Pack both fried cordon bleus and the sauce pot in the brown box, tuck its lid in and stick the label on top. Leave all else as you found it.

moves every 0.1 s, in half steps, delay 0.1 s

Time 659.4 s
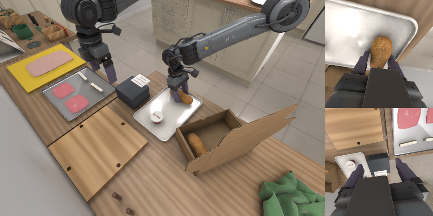C553 R443599363500600500425500566094e491544440 L521645375524595480565500576050e586549374

hold
hold
hold
L500500500500500500496
hold
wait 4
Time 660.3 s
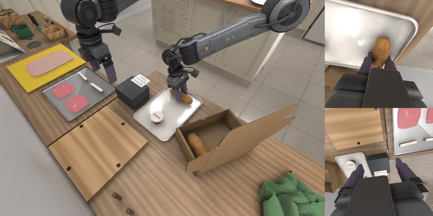C553 R443599363500600500425500566094e491544440 L521645375524595480565500576038e586549374

hold
L504474489498504500500
L511450472498510500500
L522438445498516500500
L530438424496520499500
L534440413496522497500
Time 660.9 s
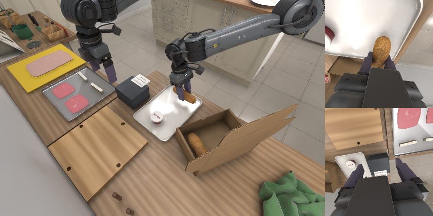C553 R443599363500600500425500566094e491544440 L524636369522595477570500571037e593550371

L534446411498522498500
L535454409500520500500
L537462405500520500500
L540474403500520498500
L542486402500520500500
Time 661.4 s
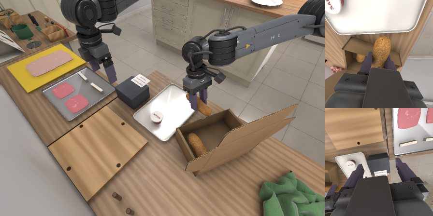C553 R444599363500600500425500566094e491544440 L534622341517594472584501554037e608548364

L542498402502518500500
L541504404502518500500
L533506418502516500500e524482468
L528506436502510500500e516486477
L514504468502506500500e508494487
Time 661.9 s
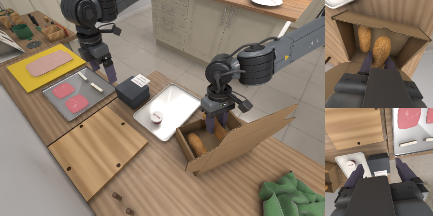C553 R444599363500600500425500566094e491544440 L545622316512595471592500539037e617544355

L504500489500502500500
hold
hold
L500532502
L500566502
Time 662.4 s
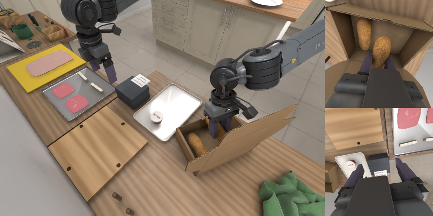C553 R443599363500600500425500566094e491545440 L546623313511595471593500538037e618543354

L500584500
L500584500
L500568500
L500546500500502500511
L500522500
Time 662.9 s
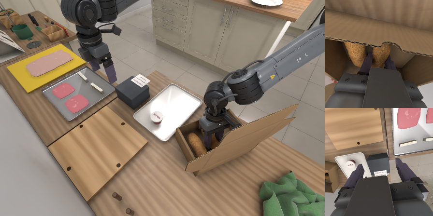C553 R443599363500600500425500566094e491545440 L546642314512595471593500538037e611541348

hold
hold
hold
hold
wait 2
L500470500
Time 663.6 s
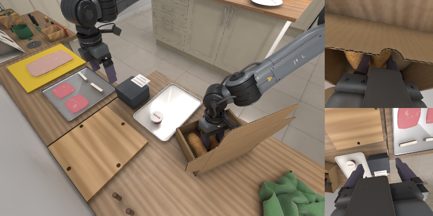C553 R443599363500600500425500566094e491545440 L546645314512595471593500537048e610541348

L498440502500498502500
L489426506503494505500
L475426514505488505500
L451440522508480510500
L434458529512474514524
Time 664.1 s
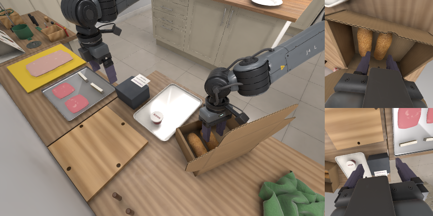C553 R444599363500600500425500566094e491545440 L543630315510596473591502542048e614542351

L429470534513472517500
L429478536513472517500
L431486536514472515500
L431490536514474515500
L433498537513474517500
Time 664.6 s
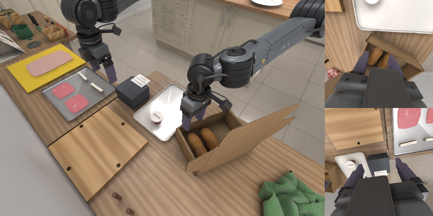C553 R443599363500600500425500566094e491545440 L525622324501599487577508564058e602548363

L436504537513472517500e462506532
L439510536514472515500e464504532
L441514536516474515500e467502527
L443516535515474517500
L445516535515472517500
